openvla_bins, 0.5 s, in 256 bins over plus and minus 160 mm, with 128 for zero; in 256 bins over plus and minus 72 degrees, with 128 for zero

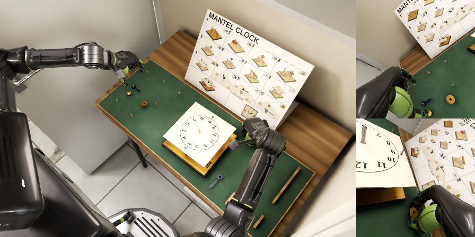R 251 72 1068, 8 48 87, -13 -86 49, 19, tips 15 29 125, 24 64 126, 6 64 125, -10 40 66, -21 39 60. L -166 -157 1112, 8 49 87, -67 67 -31, 45, tips 15 -6 125, 15 -87 125, 6 -44 74, -10 -41 66, -21 -40 59. Base. Camera 1007, -8 -49 -87

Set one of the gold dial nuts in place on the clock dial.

128 128 128 128 128 128 5 129 143 124 127 119 126 128 120 126 128 128 124 129 129 125 128 128 128 128 128 128 118 128 128 128 128 128 128 128 128 128 128 128 128 128 128 128 128 128 128
